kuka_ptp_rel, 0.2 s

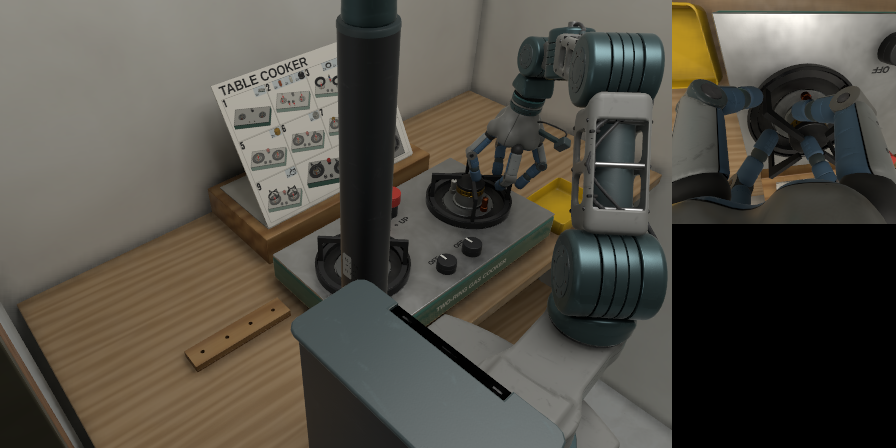R joints -4 -39 34 84 -19 63 -74, 501 357 142, -12 9 -99, -68 72 15, 70, tips 0 -45 157, 25 0 152, 0 44 157, -23 0 151. Torso joints 589. Base. Camera -377 -168 832, 49 59 -64, 76 -65 -2

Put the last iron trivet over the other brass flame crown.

PTP_REL {A1 -0.03, A2 0.07, A3 -0.13, A4 -0.07, A5 -0.14, A6 0.20, A7 0.11}
GRIP(81.0)
SET_thumb({thumb_x 0.0, thumb_y 3.3, thumb_z 0.0})
SET_index({index_x 2.9, index_y 0.0, index_z 0.8})
SET_middle({middle_x 0.0, middle_y 1.9, middle_z -0.1})
SET_ring({ring_x -2.8, ring_y 0.0, ring_z 1.0})
